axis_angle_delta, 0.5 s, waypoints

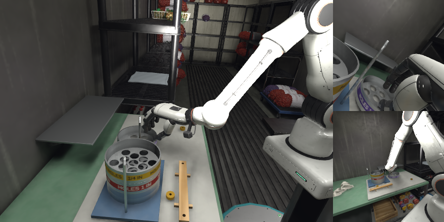R 682 -191 119, 35 -36 -86, 60 -62 50, 28, tips 21 42 177, 29 91 178, 6 91 178, -17 92 173, -39 95 155. Base. Camera 817 531 571, -23 -87 -43, -97 23 6

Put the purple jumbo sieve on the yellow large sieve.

position: 0.1 -0.2 -7.2; rotation: -0.78 -0.42 -0.47 0.6; thumb: 0.0 0.0 0.0; middle: 0.0 0.0 0.0; ring: 0.0 0.0 0.0; little: 0.0 0.0 0.0
base: 0.0 0.0 0.0
